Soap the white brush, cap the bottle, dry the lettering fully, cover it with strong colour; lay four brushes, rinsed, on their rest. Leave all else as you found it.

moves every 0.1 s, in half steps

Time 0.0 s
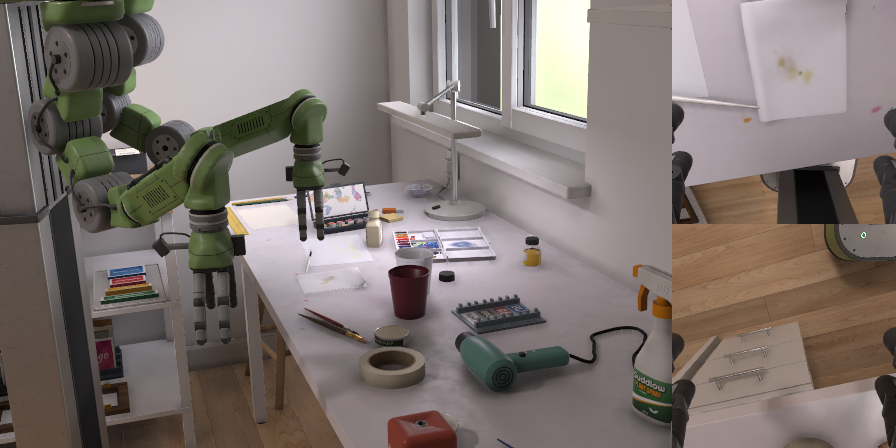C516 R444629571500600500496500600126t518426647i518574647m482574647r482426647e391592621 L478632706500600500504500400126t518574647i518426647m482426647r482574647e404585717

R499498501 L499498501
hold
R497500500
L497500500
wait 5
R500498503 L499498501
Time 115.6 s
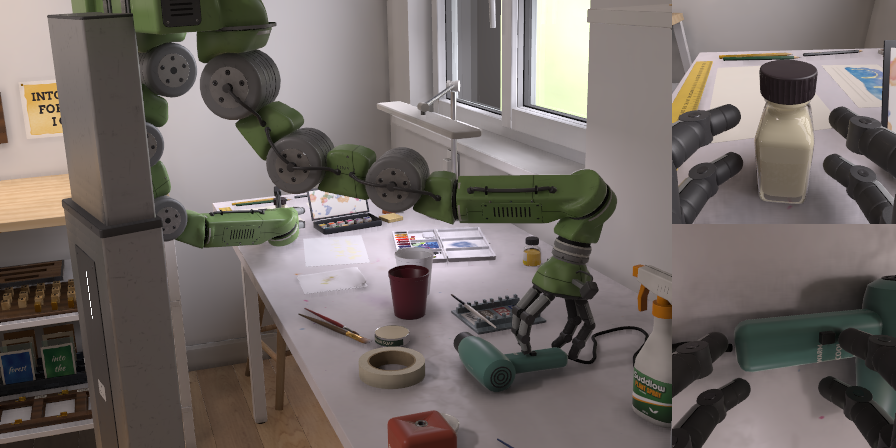C516 R577652579474596493407473475073t518456647i518545647m482534646r482465646e519584604 L454653804493517598600500507058t519537646i518463646m482463646r482537647e395621702

Rt500504500i500497500
R497494500t500505500m500502500r500498500
R497486500t500505500i500495500
R497476500t500502500i500498500m500497500r500503500
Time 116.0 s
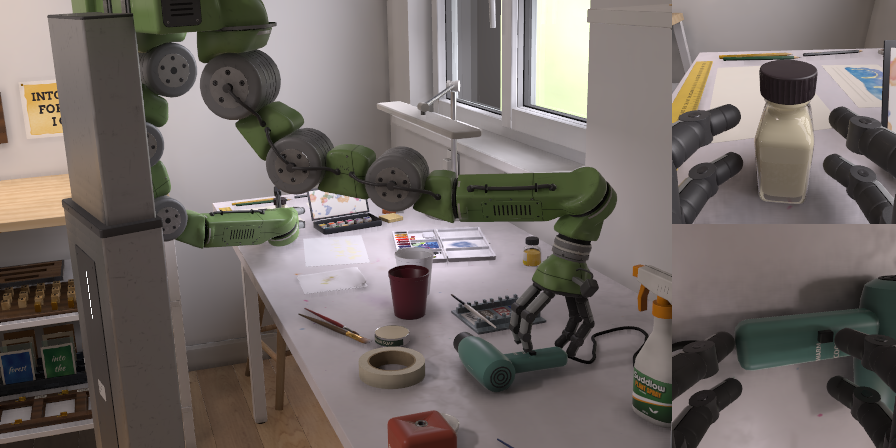C516 R577650579474596493407473475064t518461647i518541647m482538647r482461647e519584604 L454653804493517598600500507058t519537646i518463646m482463646r482537647e395621702

R497466500500502500500t500508499i500487499m500486498r500514498
R494464500499508499500t500516497i500477496m500476495r500525495
R493468499497516497500t501500500i500499500m500503500r500497500
R490472499494530494500t500494501
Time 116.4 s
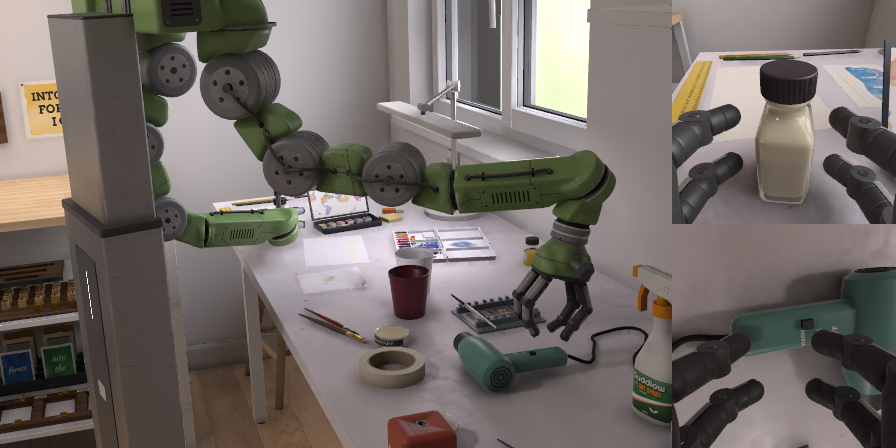C516 R577643579476597494404475484044t519468646i518529646m482526645r482474645e518582604 L454653804493517598600500507058t519537646i518463646m482463646r482537647e395621702

R489476497492544491500
R486480497492556491500
R487480499490562490500r500498500
R487484499489564491500
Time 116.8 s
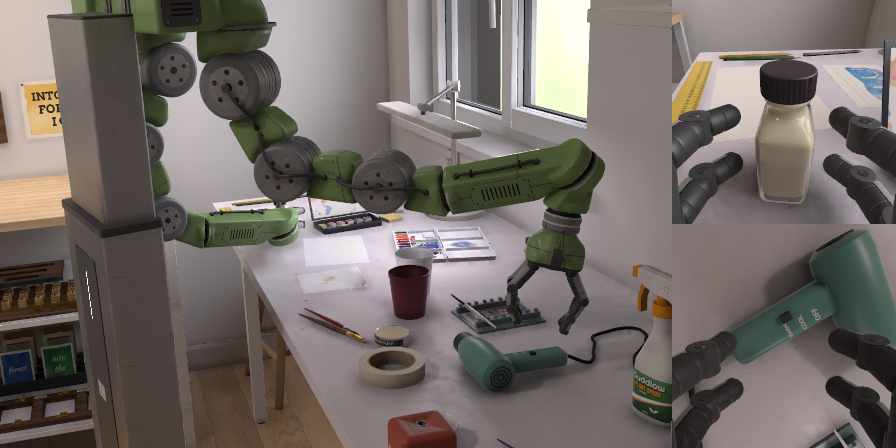C516 R574639578481598496405483527059t518462647i518537647m482538646r482462646e514585604 L454653804493517598600500507058t519537646i518463646m482463646r482537647e395621702

R489488500492564491500
R490490499492564491500
R490494499492564491500e483516500
R489500497493562490500e479518501
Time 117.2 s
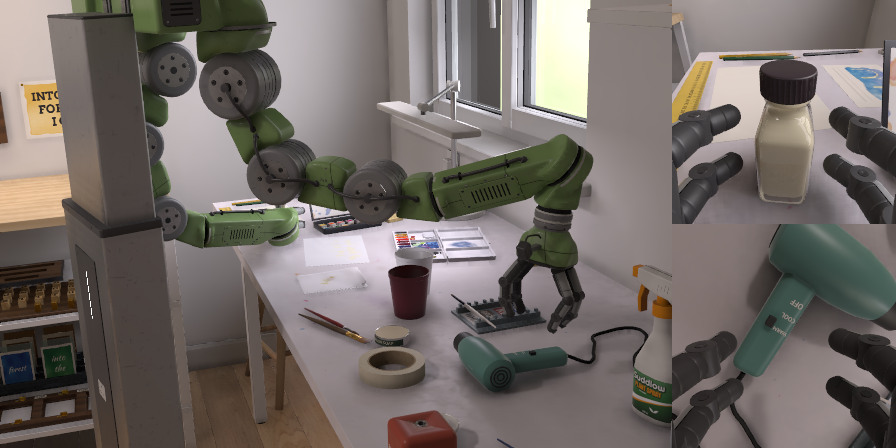C516 R573638578486599498429492570059t518462647i518537647m482538646r482462646e510589604 L454653804493517598600500507058t519537646i518463646m482463646r482537647e396621702

R487506493496560487500
R484510487497558486500
R482514484497552486500
R482514484499542487500
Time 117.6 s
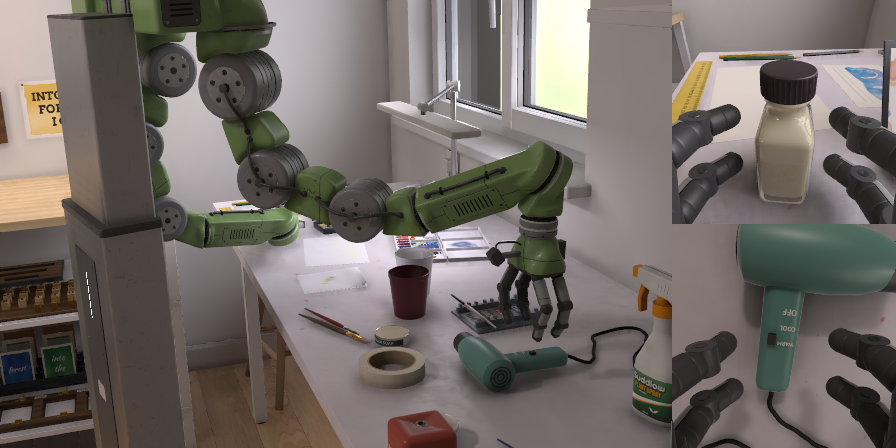C516 R570641575496600499463499593059t518462647i518537647m482538646r482462646e504596603 L454653804493517598600500507058t519537646i518463646m482463646r482537647e395622702

R484512487501530490500
R490506493501518493500
hold
hold
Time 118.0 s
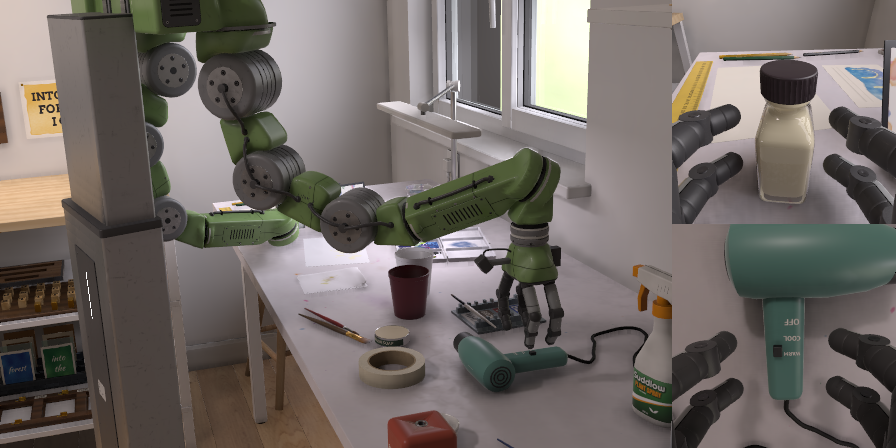C516 R569642574500600500474500596059t518462647i518537647m482538646r482462646e500601603 L454653804493517598600500507058t519537646i518463646m482463646r482537647e396622702

hold
R497504500500500500500
R496514499
R496524499
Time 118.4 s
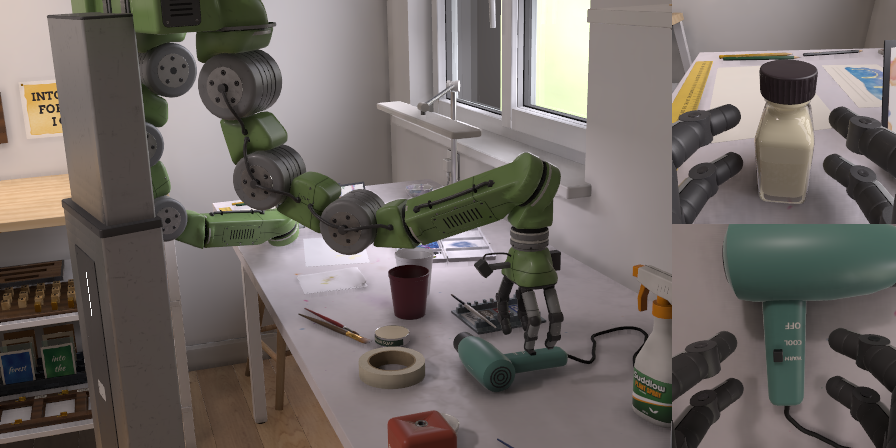C516 R569645574500600500474500596059t518462647i518537647m482538646r482462646e500601603 L454653804493517598600500507058t519537646i518463646m482463646r482537647e396622702

R494532500500502500500
R494536500
R494536500
R496530501
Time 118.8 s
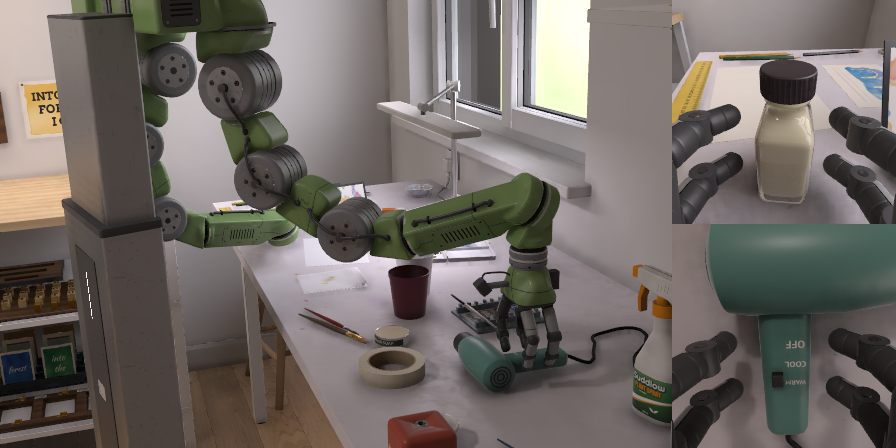C516 R568653574500600500475500597059t518462647i518537647m482538646r482462646e499605603 L454653804493517598600500507058t519537646i518463646m482463646r482537647e395622702

R496524501
R497514500
R497508500
hold
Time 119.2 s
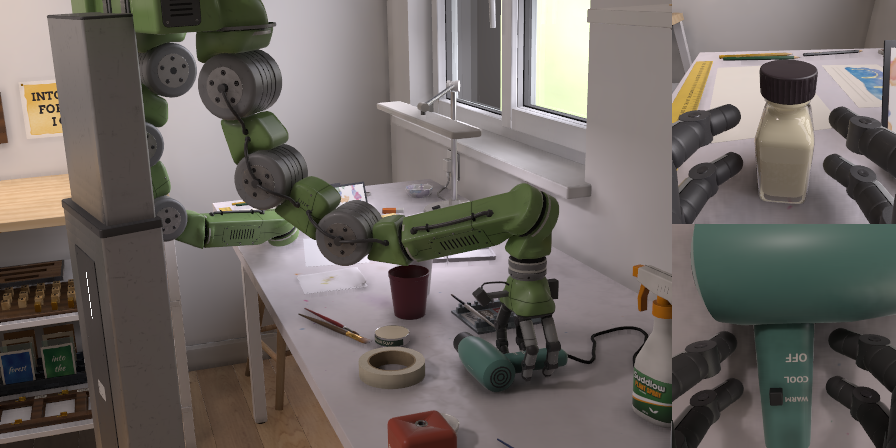C516 R568656574500600500474500597059t518462647i518537647m482538646r482462646e498606603 L454653804493517598600500507058t519537646i518463646m482463646r482537647e395622702

R497500500
hold
hold
Rt500503500i500497500m500497500r500503500
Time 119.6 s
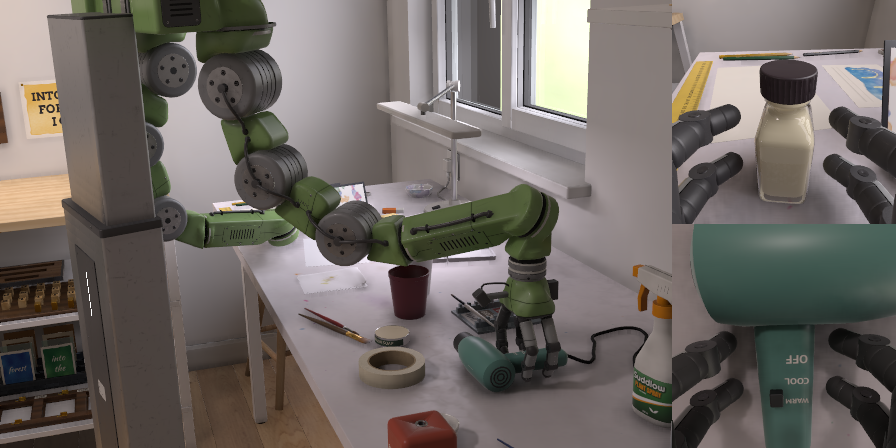C516 R568656573500600500475500597059t518462647i518537647m482538646r482462646e498607603 L454653804493517598600500507058t519537646i518463646m482463646r482537647e396622702

Rt500505500i500495500m500495500r500505500
Rt500505500
Rt500505500i500495500m500495500r500505500
Rt500505500i500495500m500495500r500505500
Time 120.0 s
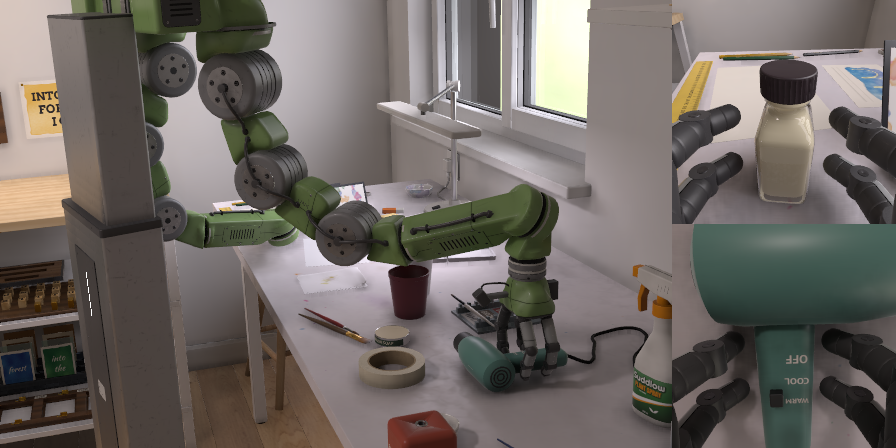C516 R568656573500600500474500597048t518468647i518532647m482533646r482467647e498607603 L454653804493517598600500507058t519537646i518463646m482463646r482537647e396622702

Rt500505500i500495500m500495500r500505500
Rt500505500i500495500m500495500r500505500
Rt500506500i500495500m500495500r500505500
Rt500506500i500495500m500495500r500505500
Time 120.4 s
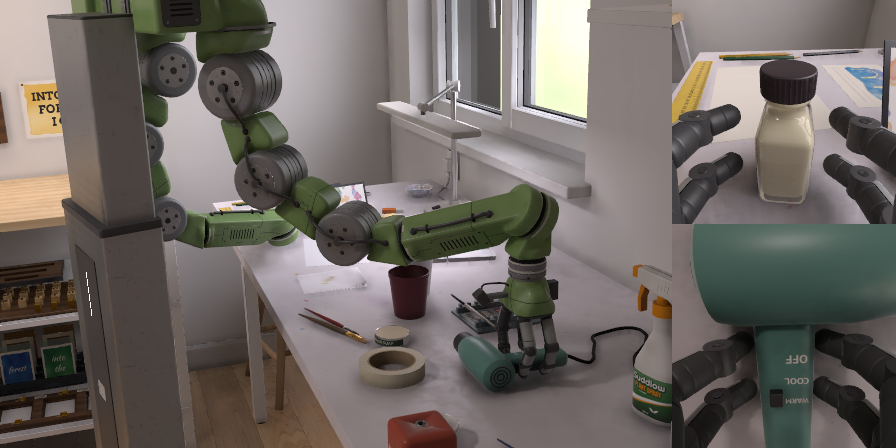C516 R568656573500600500474500597036t518474647i518527647m482527646r482473647e498607603 L454653804493517598600500507058t519537646i518463646m482463646r482537647e396622702

Rt500505500i500495500m500495500r500505500
Ri500495500m500495500r500505500
Rt500500499i500500499m500501500r500501500
Rt500514495i500480493m500481494r500519494
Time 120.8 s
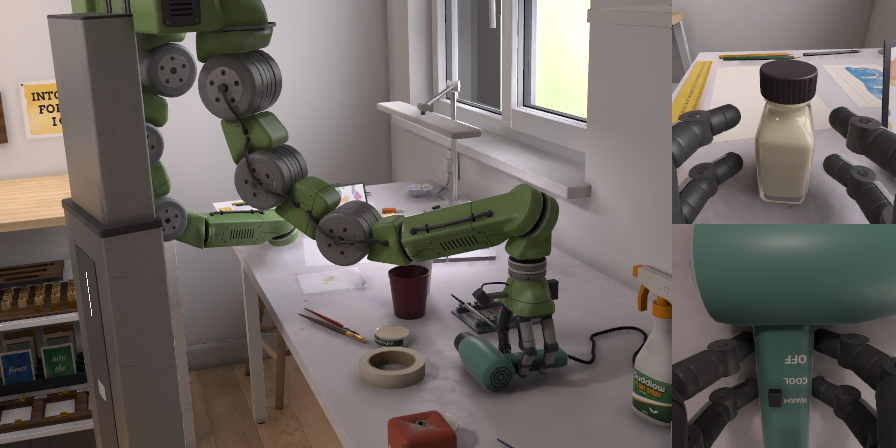C516 R568656573500600500474500597033t518476647i518525647m482525647r482476647e498607603 L454653804493517598600500507058t519537646i518463646m482463646r482537647e396622702

Rt500528488i500463482m500464483r500536483
Rt500536481i500451471m500452471r500547471
hold
Ri500453471
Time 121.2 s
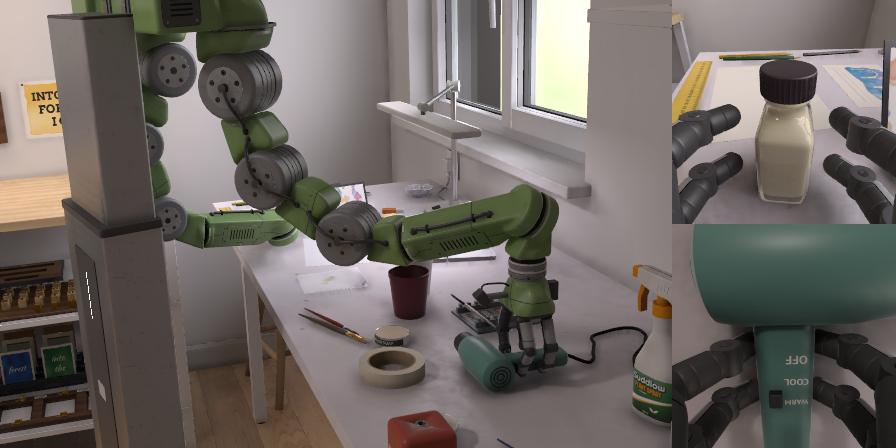C516 R568656573500600500474500597028t518479646i518523646m482523646r482478646e498607603 L454653804493517598600500507058t519537646i518463646m482463646r482537647e396622702

hold
Rr500545473
R499496501 L499500499t500503500i500497500m500497500r500503500
R499488501 L497498492t500509500i500491500m500492500r500509500
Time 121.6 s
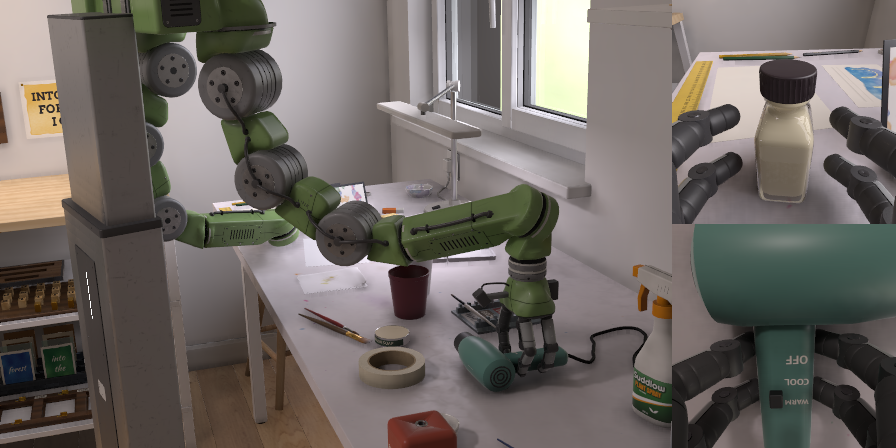C516 R568656574500600500474500597028t518479646i518523646m482523646r482478646e498607603 L454653803493517598600500507060t519538646i518462646m482462646r482538647e395622702

R499476501 L499496482t500514500i500486500m500486500r500514500
R497458500 L501490467t500517500i500483500m500483500r500517500
R497442500 L501484456t500518500i500481500m500481500r500518500
R497430500 L502478451m500486500r500514500
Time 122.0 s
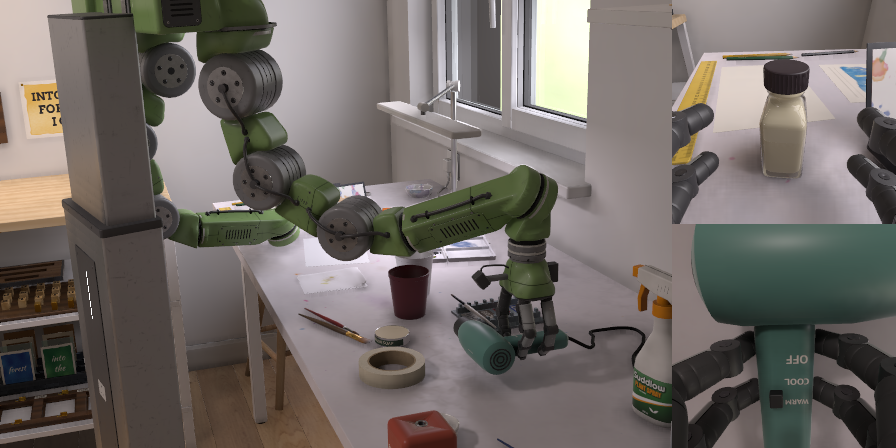C516 R568647573500600500475500597028t518479646i518523646m482523646r482478646e498604603 L454651795493518598600500507100t519559647i518442647m482442647r482557647e392621702

R499424501 L504476451497498497500
R499424501 L506474460494498497500
R500426503e508442497 L507472473490498499500e494498503
R501428504500500500500 L507472487489498497500
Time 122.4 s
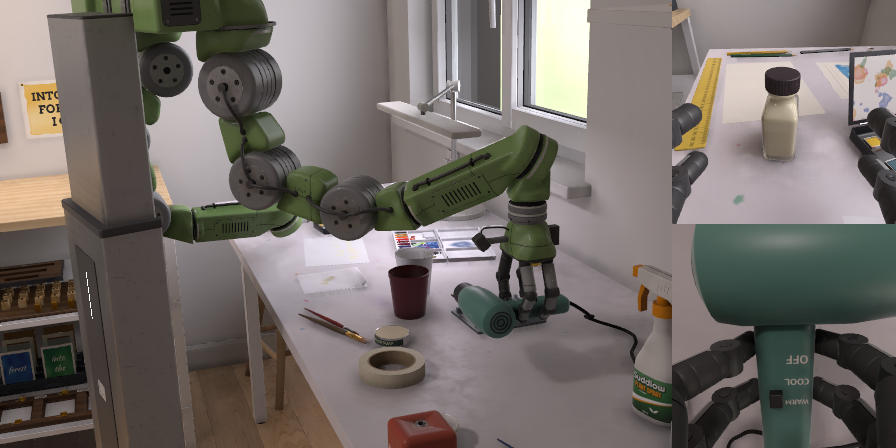C516 R568631574501600500475500597028t518479646i518523646m482523646r482478646e500595603 L456645787493523597600499508109t519562647i518438647m482437646r482563647e388619702

R501430507499500499500 L508472497487498496500
R506436514499500496500 L510468504483498494500
R513440524497500492500 L510464510480496494500
R518446535496498487500 L514460517475494494500
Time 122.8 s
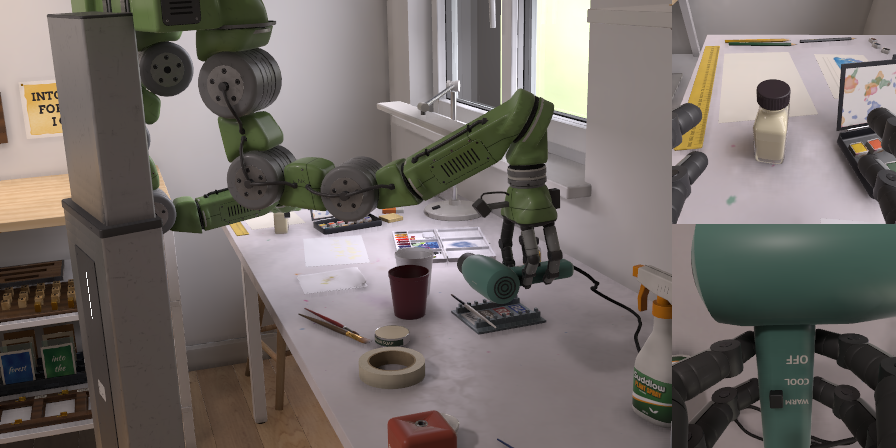C516 R571618578506600498475504597028t518479646i518523646m482523646r482478646e501587604 L459638788491536593599497511109t519562647i518438647m482437646r482563647e391618703

R521450544494498486500 L517454523470494493500
R524454550494498483500 L523450528469494491500
R528454554494498480500 L525450531466494491500
R530456558493500479500 L531454531465494490500
